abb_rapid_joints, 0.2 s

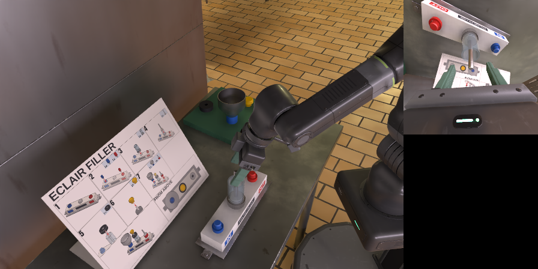R joints -13 17 99 -13 44 31, 534 13 1029, 38 -7 -92, 17 99 0, 67. Torso joints 418. Camera 625 575 1668, -2 -74 -67, -99 8 -7
MoveAbsJ [-13.4,16.6,99.1,-12.7,43.7,30.7], vmax, fine, tool0;
g_MoveTo 67.0;
Set_torso [417.9];

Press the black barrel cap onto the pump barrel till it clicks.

MoveAbsJ [-9.9,15.0,95.7,-9.3,48.4,23.4], vmax, fine, tool0;
g_MoveTo 74.3;
